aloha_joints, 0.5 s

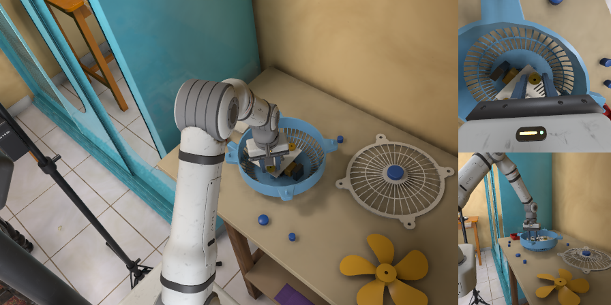R joints -24 38 108 0 35 153, 534 209 59, 0 0 -100, -77 64 0, 32. Torso joints 521. Camera 20 -334 1095, 36 51 -78, 68 -72 -16
[-0.416, 0.657, 1.877, 0.000, 0.603, 2.676, 0.29, 0.521]

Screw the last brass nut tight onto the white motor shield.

[-0.414, 0.656, 1.877, 0.006, 0.601, 1.652, 0.29, 0.521]
